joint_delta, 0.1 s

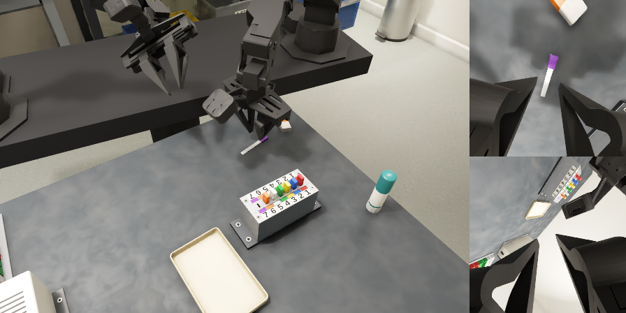R joints 75 22 90 -73 69 139, 365 -44 174, 92 -2 -39, 23 83 51, 24. L joints 47 34 72 0 75 -24, 406 106 39, -1 1 -100, 94 33 0, 30. Camera 878 -126 534, -63 25 -74, 37 93 -1

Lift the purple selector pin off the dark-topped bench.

L500501501500497500494
